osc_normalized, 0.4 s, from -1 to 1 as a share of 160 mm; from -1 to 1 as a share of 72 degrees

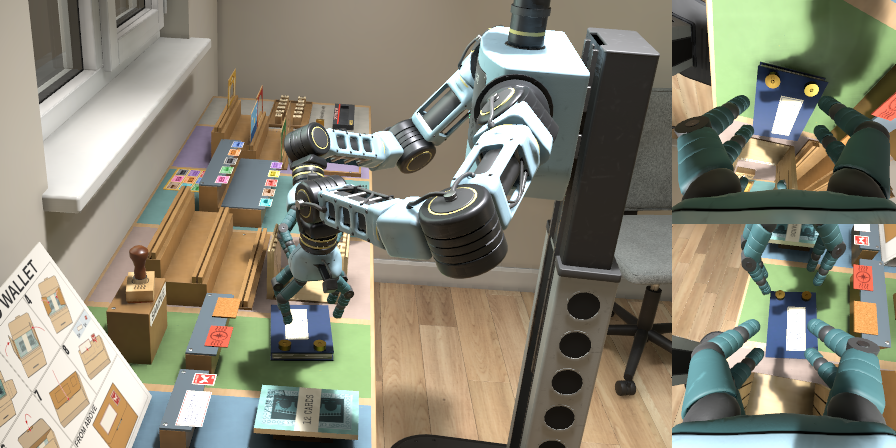R 387 123 130, -17 68 -71, 97 25 0, 48, tips 18 -32 131, 19 32 131, -19 32 131, -19 -32 131. L 367 245 92, 7 -16 -98, 91 42 0, 70, tips 19 43 129, 19 -43 129, -19 -43 129, -19 43 129. Base. Camera 207 1393 795, 10 -90 -42, -99 -13 6

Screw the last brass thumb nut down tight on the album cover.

[0.016, -0.062, 0.162, 0.000, 0.000, 0.000, 0.17, 0.000, 0.010, 0.001, 0.000, -0.007, 0.001, 0.000, -0.006, 0.001, 0.000, 0.006, 0.001, 0.045, 0.057, 0.137, 0.000, 0.000, 0.000, -0.25, 0.000, 0.000, 0.000, 0.000, 0.000, 0.000, 0.000, 0.000, 0.000, 0.000, 0.000, 0.000, 0.000, 0.000, 0.000]
